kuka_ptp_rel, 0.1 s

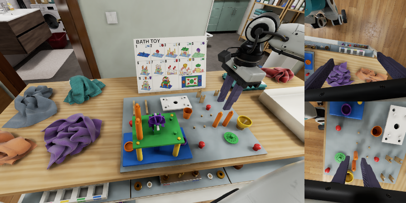R joints 96 85 -87 110 -86 99 -48, 374 -437 164, 0 1 -100, 96 -29 0, 34. L joints 142 67 -103 110 -58 115 -131, 330 329 355, 0 0 -100, 0 100 0, 128. Torso joints 385. Base. Head -24 43. Camera 145 -34 519, 67 -30 -68, -41 -91 0

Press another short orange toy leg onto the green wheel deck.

R: PTP_REL {A1 -1.35, A2 0.33, A3 -0.72, A4 -0.07, A5 -0.82, A6 -1.91, A7 -0.48}
